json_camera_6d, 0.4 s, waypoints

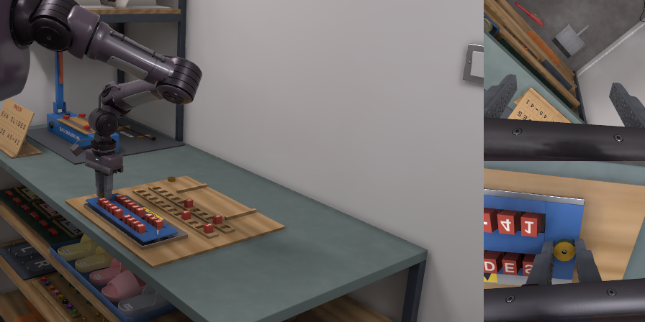R -387 92 1728, -6 95 30, -76 -24 60, 24. L -912 -304 1821, -6 95 31, -99 -9 11, 110. Base. Camera 683, 5 -95 -31
{"right": {"position": [-0.387, 0.092, 1.728], "rotation": [-0.643, 0.196, -0.740, -0.764, -0.236, 0.601], "gripper": 0.024}, "left": {"position": [-0.912, -0.304, 1.821], "rotation": [-0.128, 0.297, -0.946, -0.990, -0.092, 0.105], "gripper": 0.110}, "base": [0.000, 0.000, 0.000]}

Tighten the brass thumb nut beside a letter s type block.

{"right": {"position": [-0.387, 0.092, 1.729], "rotation": [-0.641, 0.197, -0.742, -0.766, -0.234, 0.599], "gripper": 0.039}, "left": {"position": [-0.912, -0.304, 1.822], "rotation": [-0.128, 0.298, -0.946, -0.990, -0.092, 0.105], "gripper": 0.110}, "base": [0.000, 0.000, 0.000]}
